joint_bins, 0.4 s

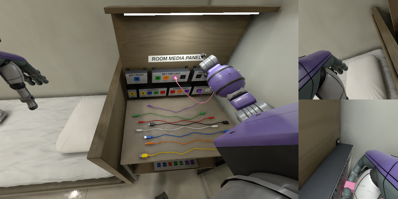R joints 39 54 0 81 5 -87 111, 467 -658 991, 45 -26 -86, -41 -91 6, 5, tips 19 32 107, 18 60 109, 6 45 63, -10 44 55. L joints 98 45 -50 122 63 -108 61, 468 153 1187, 0 0 -100, -100 0 0, 96, tips 15 12 123, 21 -106 124, 4 -106 125, -13 -107 122. Torso joints 483. Base. Head -27 46. Camera 131 -36 1375, 62 -31 -72, -45 -89 0

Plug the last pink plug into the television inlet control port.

128 128 128 128 128 128 128 35 127 124 128 128 131 128 128 127 132 128 126 132 128 128 128 128 128 128 128 255 128 128 128 128 128 128 128 128 128 128 128 128 128 128 128 128 128 128
